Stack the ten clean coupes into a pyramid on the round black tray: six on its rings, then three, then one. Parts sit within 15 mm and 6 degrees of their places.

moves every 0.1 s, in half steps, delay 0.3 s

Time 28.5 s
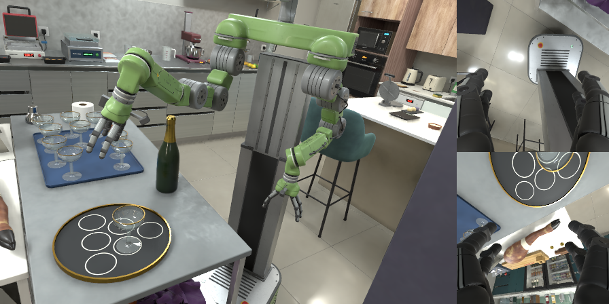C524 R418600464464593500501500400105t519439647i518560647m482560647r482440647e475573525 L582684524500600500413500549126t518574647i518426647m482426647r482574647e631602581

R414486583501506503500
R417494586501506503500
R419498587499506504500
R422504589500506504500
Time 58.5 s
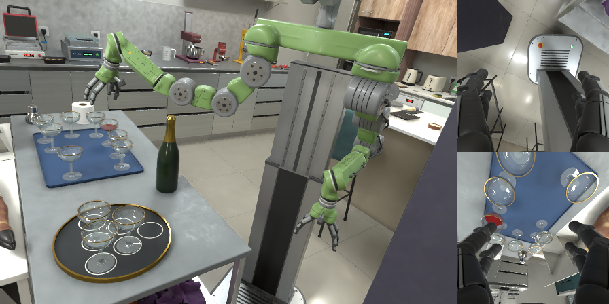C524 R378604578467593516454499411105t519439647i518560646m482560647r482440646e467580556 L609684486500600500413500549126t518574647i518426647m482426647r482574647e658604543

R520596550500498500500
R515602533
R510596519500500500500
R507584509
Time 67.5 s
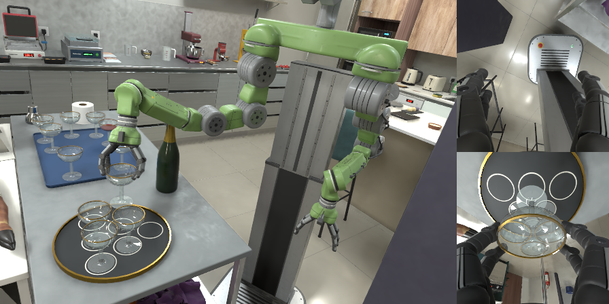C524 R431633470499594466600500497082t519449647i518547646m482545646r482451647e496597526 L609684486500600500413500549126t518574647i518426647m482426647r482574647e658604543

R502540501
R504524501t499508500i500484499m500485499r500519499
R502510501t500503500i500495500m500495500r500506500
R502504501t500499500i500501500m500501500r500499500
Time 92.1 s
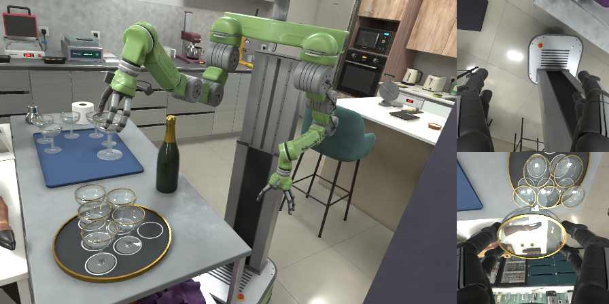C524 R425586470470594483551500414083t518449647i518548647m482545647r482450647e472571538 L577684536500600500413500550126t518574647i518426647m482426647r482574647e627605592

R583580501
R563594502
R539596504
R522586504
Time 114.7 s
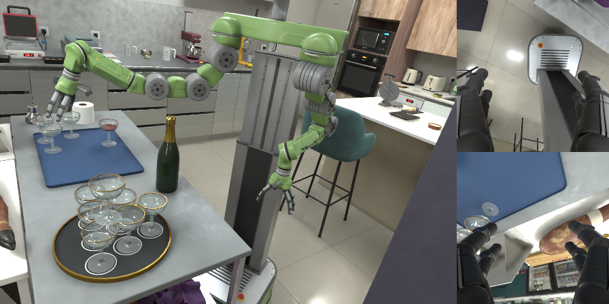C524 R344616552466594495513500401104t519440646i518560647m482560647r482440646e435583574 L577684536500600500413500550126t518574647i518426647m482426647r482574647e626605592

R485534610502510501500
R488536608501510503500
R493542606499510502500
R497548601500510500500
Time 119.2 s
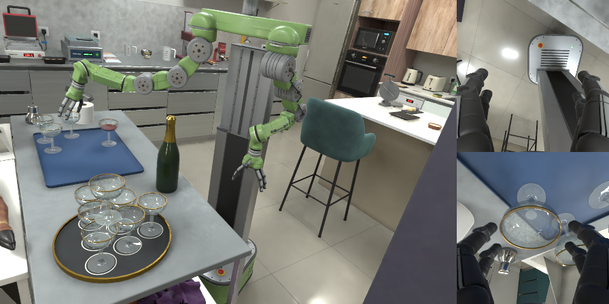C524 R312651641466594502496500400103t519441646i518560647m482560647r482440646e410598636 L550684574500600500413500550126t518574647i518426647m482426647r482574647e599605631

Rt500494500i500498500m500499500r500502500
Rt500501501i500490500m500491500r500510500
Rt500511501i500482499m500482499r500519499
Rt500514501i500477499m500477499r500524499
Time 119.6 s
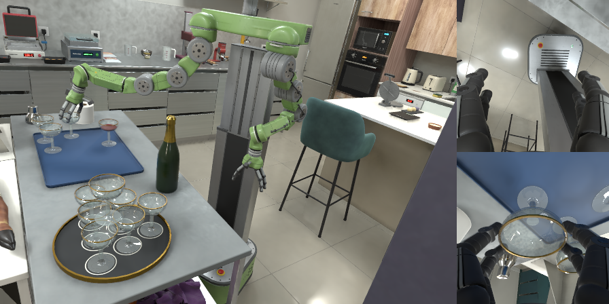C524 R312655641466594502496500400088t519446646i518550646m482550646r482451646e410598636 L550684574500600500413500550126t518574647i518426647m482426647r482574647e600605631

R502488501r500525498
R503472499
R503444499m500481498
R506422496i500480498
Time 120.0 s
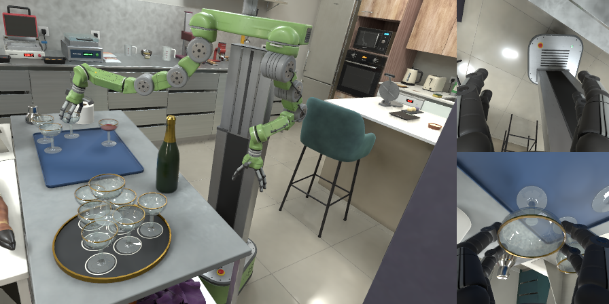C524 R312655641466594502496500400082t519449647i518547647m482546646r482451646e410598636 L550684574500600500413500550126t518574647i518426647m482426647r482574647e600605631

R510398491500498500500
R515388482500494500500
R522386468500490500500
R530394453500488500500
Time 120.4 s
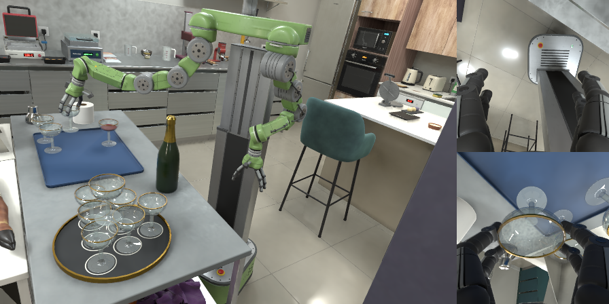C524 R312643640466594502496500400082t519449647i518547647m482546647r482451646e410597636 L550684574500600500413500550126t518574647i518426647m482426647r482574647e599605631

R540408436501484498500
R548422421501480498500
R556444410499476497500
R558460404498476499500
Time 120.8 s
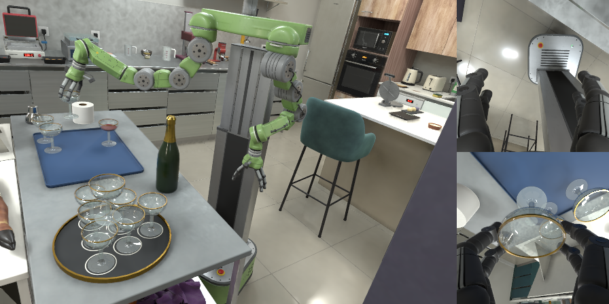C524 R316622633465594499503500400082t519449647i518547647m482546647r482451646e410591634 L550684574500600500413500550126t518574647i518426647m482426647r482574647e599605631

R561472401500474500500
R562476399501472498500
R564478400501472498500
R562478399498474499500
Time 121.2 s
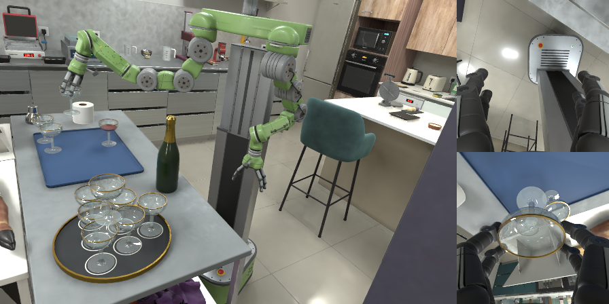C524 R327611615465594494519500402082t519449647i518547647m482546647r482451646e415590628 L550684574500600500413500550126t518574647i518426647m482426647r482574647e600605631

R562480399498474499500
R562478399501474498500
R564478400501472498500
R564478400500472500500e527484465 Le500500500
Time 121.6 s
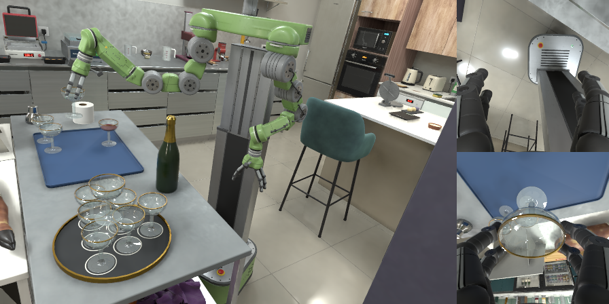C524 R339607594467594487537500407082t519449647i518547647m482546647r482451646e421591620 L550684574500600500413500550126t518574647i518426647m482426647r482574647e600605630

R563478402498474499500
R563476402498474499500
R561478401499474497500
R561478403500474500500
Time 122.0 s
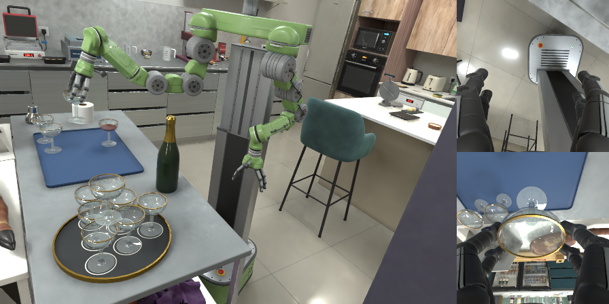C524 R352603574470594482554501416082t519449647i518547647m482546647r482451646e427589613 L550684574500600500413500550126t518574647i518426647m482426647r482574647e600605630

R561478401500474500500
R561478403500474500500
R561478403498474499500
R561478403498474499500
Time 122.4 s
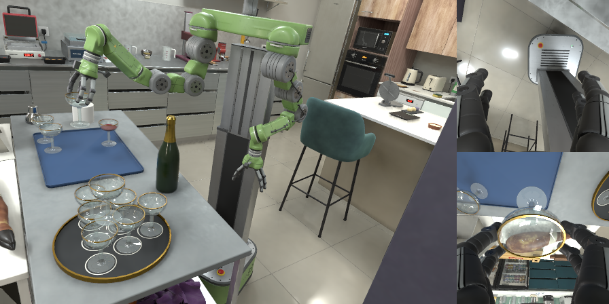C524 R364599553474594477568501427082t519449647i518547647m482546647r482451646e431585605 L550684574500600500413500550126t518574647i518426647m482426647r482574647e600605630

R561476403498472499500
R563476404500472500500
R563476404498474499500
R561476403497474501500
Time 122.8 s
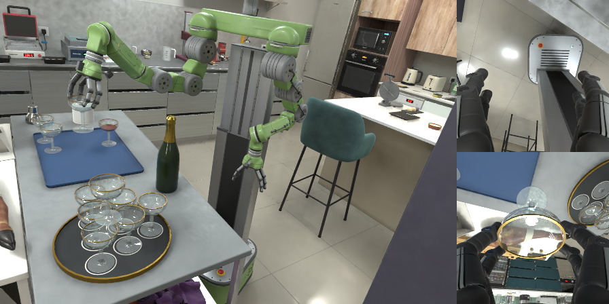C524 R376595532480594473580501441082t519449647i518547647m482546647r482451646e433581595 L550684574500600500413500550126t518574647i518426647m482426647r482574647e600605630

R560478405497474501500
R561478403498474499500
R561478403498474499500
R561480403497474501500
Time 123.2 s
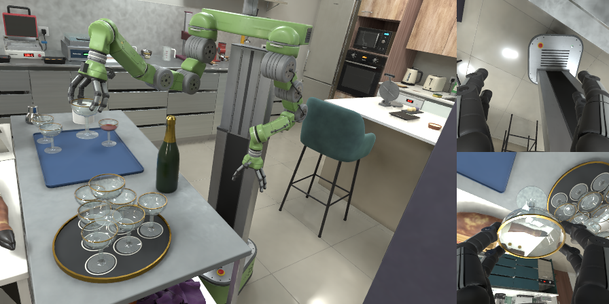C524 R388591512485594470590501457082t519449647i518547647m482546647r482451646e435576584 L550684574500600500413500550126t518574647i518426647m482426647r482574647e600605630

R561480403497474501500
R560482405498474499500
R561482403498474499500
R558486404497474501500
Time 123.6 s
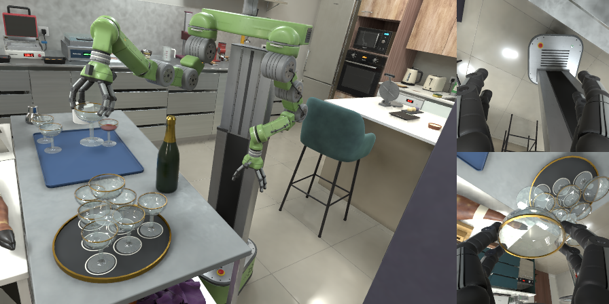C524 R401588491491594468597501474082t519449647i518547647m482546647r482451646e438568572 L550684574500600500413500550126t518574647i518426647m482426647r482574647e600605630

R551492412497476501500
R543500428497480501500
R526506456498488499500
R514512479
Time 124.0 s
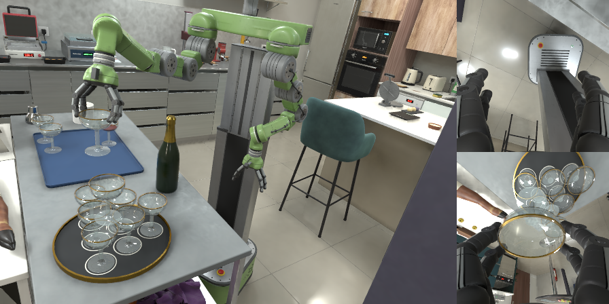C524 R413585471497594467600500493082t519449647i518547647m482546647r482451646e442555560 L550684574500600500413500550126t518574647i518426647m482426647r482574647e600605631

R501510496
R497504503496500501500
hold
hold
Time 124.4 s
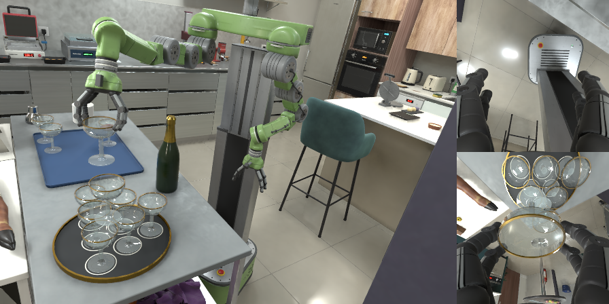C524 R419588462500594467600500500082t519449647i518547647m482546647r482451646e444543555 L550684574500600500413500550126t518574647i518426647m482426647r482574647e600605631

R501498503500500500500
hold
R502496505
hold
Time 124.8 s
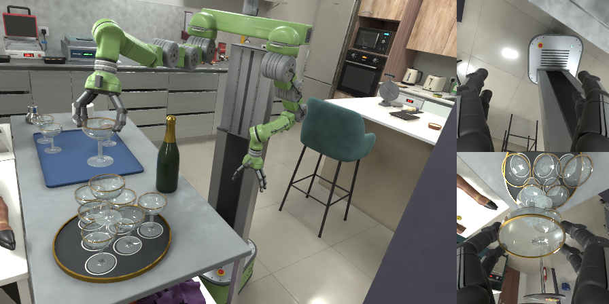C524 R418588462500594466600500500082t519449647i518547647m482546647r482451646e444545555 L550684574500600500413500550126t518574647i518426647m482426647r482574647e600605631

hold
hold
hold
R500498506
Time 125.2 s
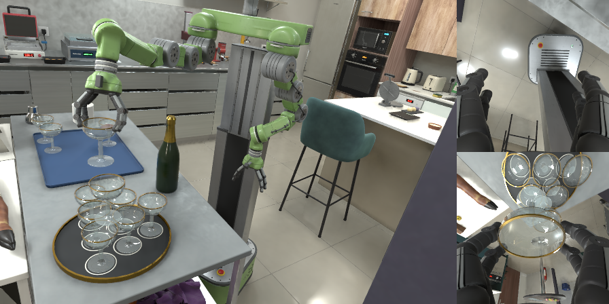C524 R418588462500594466600500501082t519449647i518547647m482546647r482451646e444545555 L550684574500600500413500550126t518574647i518426647m482426647r482574647e600605631

R499498508
hold
hold
hold
R502518507503500499500
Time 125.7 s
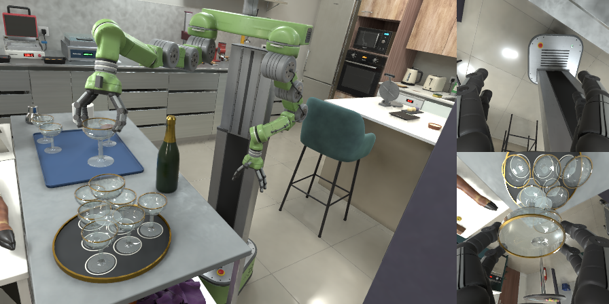C524 R418588463500594466600500500082t519449647i518547647m482546647r482451646e444546555 L550684574500600500413500550126t518574647i518426647m482426647r482574647e600605631

R501544509505500498500
R501574509
R500592506
R500604506
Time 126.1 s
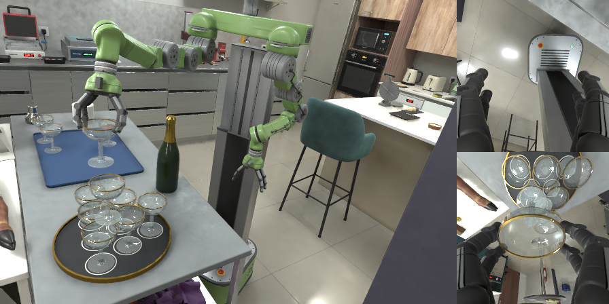C524 R418590463500594467600500501082t519449647i518547647m482546647r482451646e444546555 L550684574500600500413500550126t518574647i518426647m482426647r482574647e600605631

R499598504
R499580502
R501562504
R501540504
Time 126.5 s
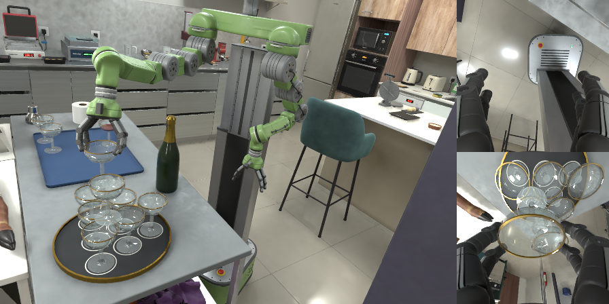C524 R418610464501595468600499501082t519449647i518547647m482546647r482451646e444558555 L550684574500600500413500550126t518574647i518426647m482426647r482574647e600605631

R501524504t499508500i500485499m500485499r500519499
R501508503t500503500i500495500m500495500r500506500
Rt500499500i500501500m500501500r500499500
R502502505t500499500i500501500m500501500r500499500
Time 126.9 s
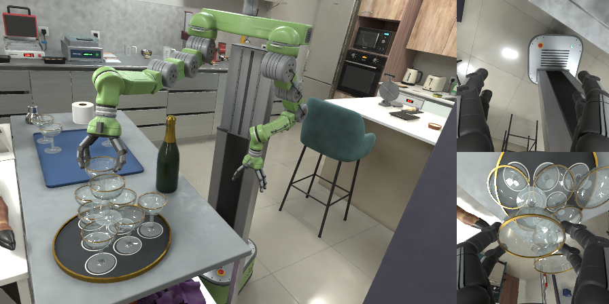C524 R418622464501595468600499501082t519449647i518547647m482546647r482451646e444565556 L550684574500600500413500550126t518574647i518426647m482426647r482574647e600605631

Rt500498500i500502500m500502500r500498500
R501500504t500498500i500502500m500502500r500498500
R499496502t500495500i500507500m500507500r500495500
R499486502t500492499i500511500m500511500r500491500
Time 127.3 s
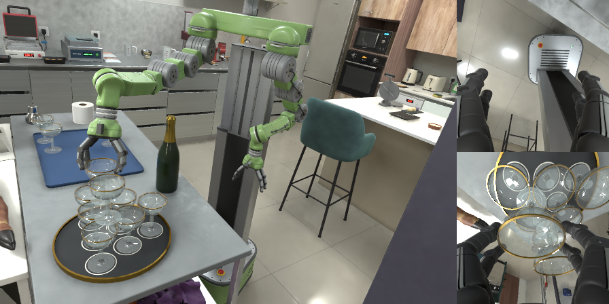C524 R418623464501595468600499500085t519447647i518549647m482548647r482449646e444565556 L550684574500600500413500550126t518574647i518426647m482426647r482574647e600605631

R501472504t500494500
R500450506t500497500r500496501
R497430508500502500500
R486422522499508502500m500501500
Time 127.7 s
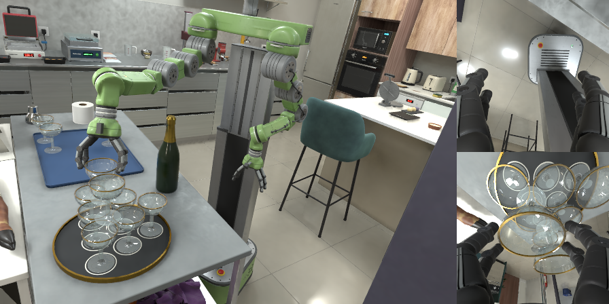C524 R418621463501595468600499500100t519441647i518557647m482557647r482442646e444565556 L550684574500600500413500550126t518574647i518426647m482426647r482574647e600605631

R470434542498514499500e490514522 Le499502497
R450460567498522499500
R433476584497528501500
R427496597497532501500
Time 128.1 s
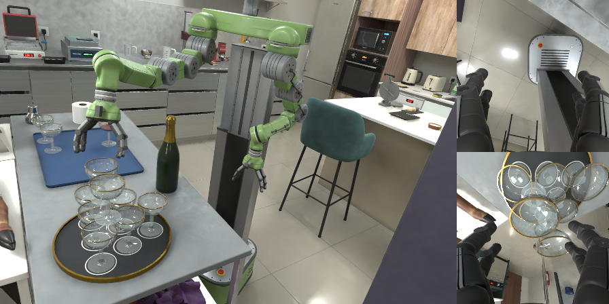C524 R416608466499595468600500497105t519439647i518560647m482560647r482439647e444563557 L550684574500600500413500550126t518574647i518426647m482426647r482574647e600605631

R425506596496532501500
R425516596498532499500
R426522594497532501500
R426526592497532501500
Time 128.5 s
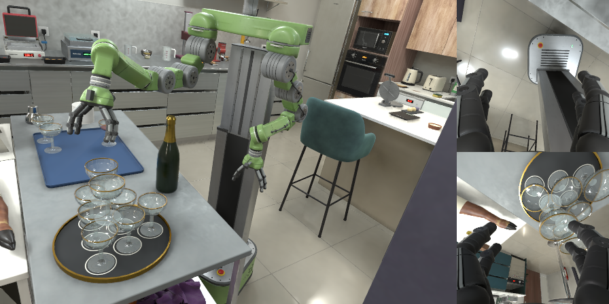C524 R403604482492593465597500478105t519439647i518560647m482560647r482440647e440574566 L550684574500600500413500550126t518574647i518426647m482426647r482574647e600605631

R429530591499532502500
R427528591499532502500
R429526591497534501500
R429528591497534503500
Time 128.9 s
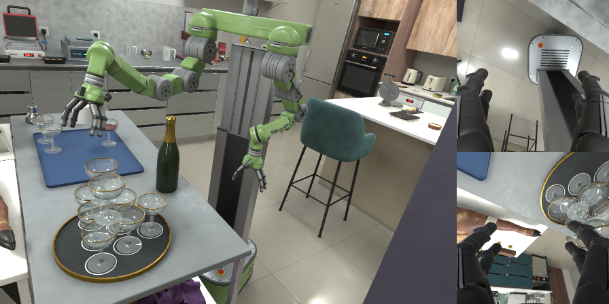C524 R387608501484592465590499457105t519439647i518560647m482560647r482440647e436585578 L550684574500600500413500550126t518574647i518426647m482426647r482574647e600605631

R429526591499532504500
R428526589499532504500
R428526589499532504500
R429526589499532504500
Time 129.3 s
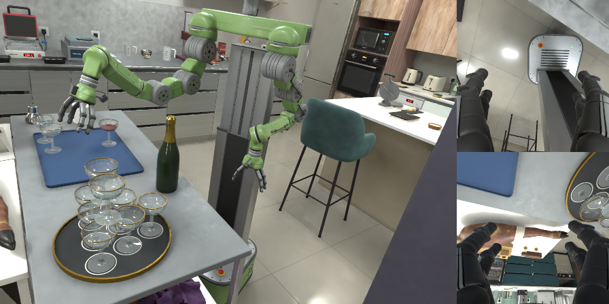C524 R372614519475591468578499437105t519439647i518560647m482560647r482440647e433593588 L550684574500600500413500550126t518574647i518426647m482426647r482574647e600605631

R431526590499532504500
R429526589499532504500
R429526589499532504500
R429526589499532504500
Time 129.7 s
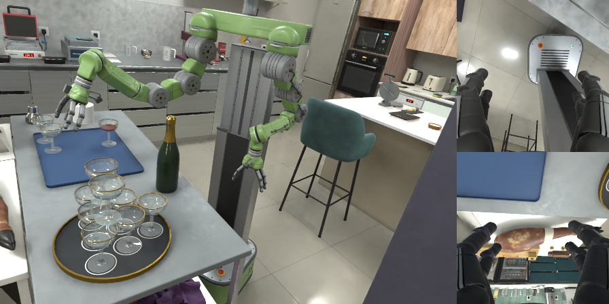C524 R357620537467590473562500421105t519439647i518560647m482560647r482440647e430599596 L550684574500600500413500550126t518574647i518426647m482426647r482574647e600605631

R430526587499532504500
R430526587501532504500
R429526589500532506500
R430528587500530506500
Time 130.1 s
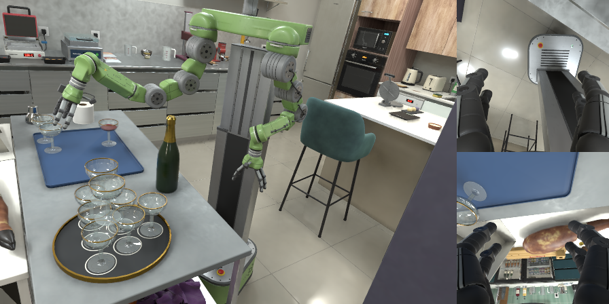C524 R342625556460589481542499409105t519439647i518560647m482560647r482440647e427602604 L550684574500600500413500550126t518574647i518426647m482426647r482574647e600605631

R433530586499530504500
R433530586501532504500
R433532584501532504500
R441534574501528504500
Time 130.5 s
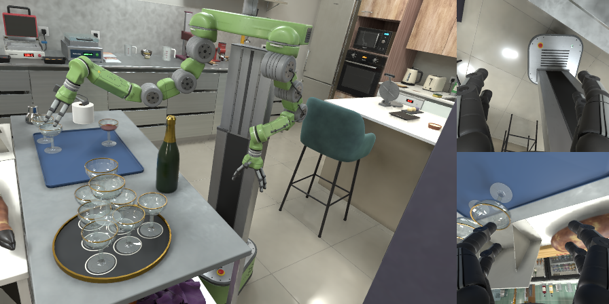C524 R327632574454588490522500402105t519439647i518560647m482560647r482440647e422603609 L550684574500600500413500550126t518574647i518426647m482426647r482574647e600605631

R450534561501522504500
R471530539501514504500
R488522517
R501512504499502502500
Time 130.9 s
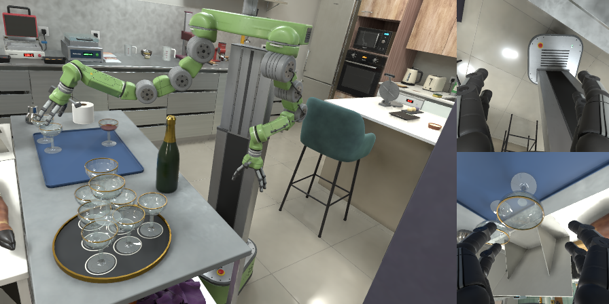C524 R313639590451587500501500400105t519439647i518560647m482560647r482440647e416601614 L550684574500600500413500550126t518574647i518426647m482426647r482574647e600605631

R502502501
hold
hold
hold
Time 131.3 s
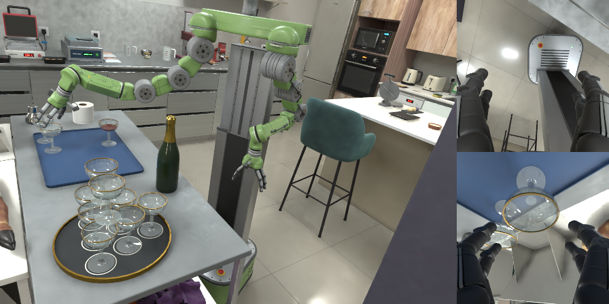C524 R310643594450587502496500400105t519439647i518560647m482560647r482440647e414601615 L550684574500600500413500550126t518574647i518426647m482426647r482574647e600605631

hold
R505496498
R506496496
hold
hold
